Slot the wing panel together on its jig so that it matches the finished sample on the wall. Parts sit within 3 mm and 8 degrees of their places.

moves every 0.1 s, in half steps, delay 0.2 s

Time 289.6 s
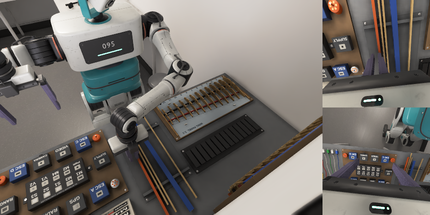C550 R393624343500600500588500547128e326589349 L473675327500600501586500551013e518613386

L500506500
L500504500
hold
L496500497
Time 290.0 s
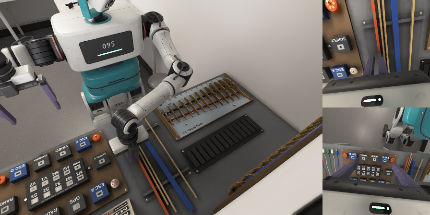C550 R393624343500600500588500547128e326589349 L473677327500600501586500551013e518613386

L494500497
L493500495
L493500495
L492500497
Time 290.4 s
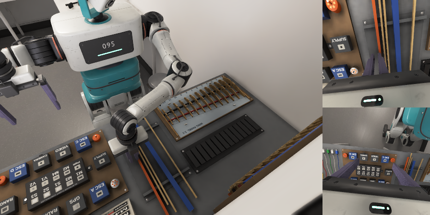C550 R393624343500600500588500547128e326589349 L472677326500600501586500551013e517613386

L494498497
L498494498
L502490500
L513488508
